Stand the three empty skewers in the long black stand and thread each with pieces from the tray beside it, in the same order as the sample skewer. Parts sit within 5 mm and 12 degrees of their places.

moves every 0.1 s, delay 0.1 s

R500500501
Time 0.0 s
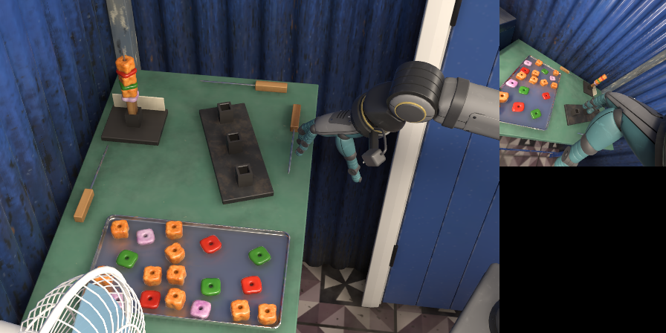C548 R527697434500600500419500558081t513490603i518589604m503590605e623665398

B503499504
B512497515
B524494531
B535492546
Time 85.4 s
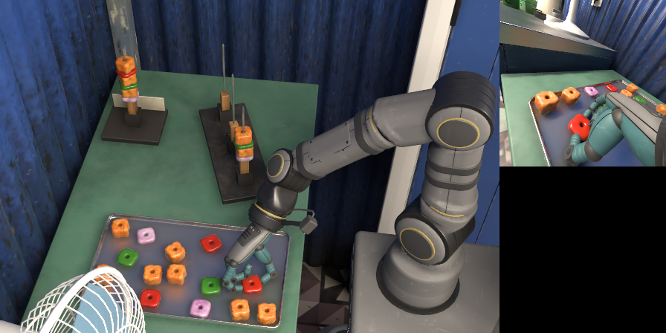C548 R497758416515591463408500461019t514516590i514559591m506536561e569665428

R500479505t500504500i501495499m500500497
R498463514m500500497
R498453526500501500500t500502499i500497500e515501482
R498450538m500500498
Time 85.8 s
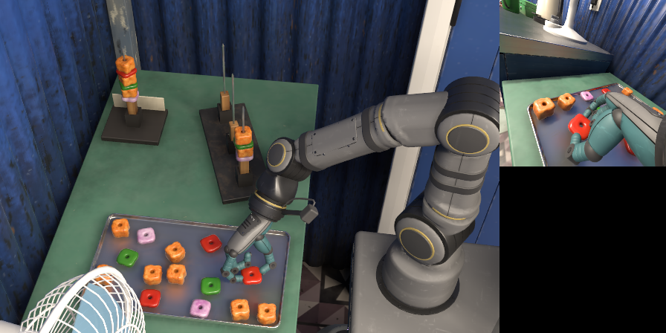C548 R497751418515591463408500461017t514517591i514559591m506536557e572665425

R497450545m500501499
R497452548i501495498
R497452550t500502499m500501499
R497453550500501500500t500503499
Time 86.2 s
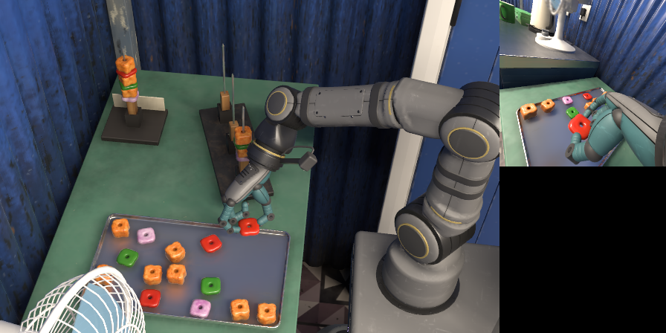C548 R496734433515592462407499462018t514518591i514559592m506537556e574665423

R497453550i501494498m500500498
R497453550m500500498
R497454551500501499500
R497457553m500500499
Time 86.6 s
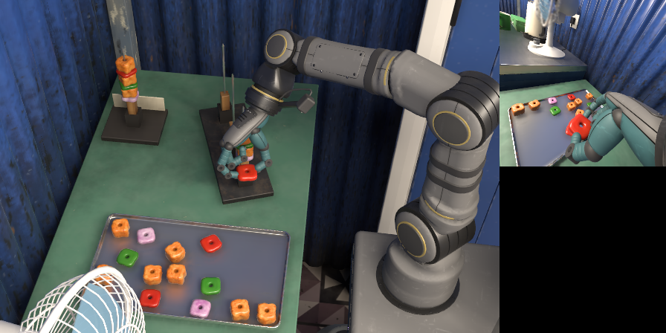C548 R495718449514592462407499463017t514518591i514559591m506537554e571665428

R497462556
R496471555500501500500
R496483550
R497494538
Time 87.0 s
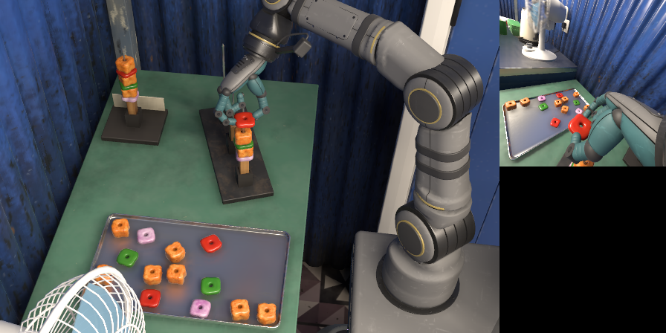C548 R494706467515591462407500464017t514518591i514558591m506537553e565666439

hold
R499500509i500496499
R500500502t500501499i500497499m500500501
Rm500500502
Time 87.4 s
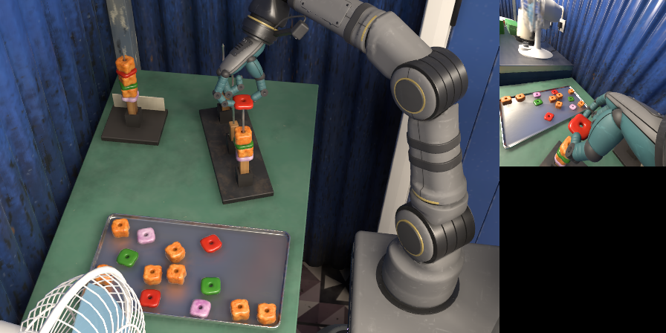C548 R493705475514591462407500464017t514518591i514559592m506537553e561668446

hold
Rm500500502
R499503500
R498506500
R498510500
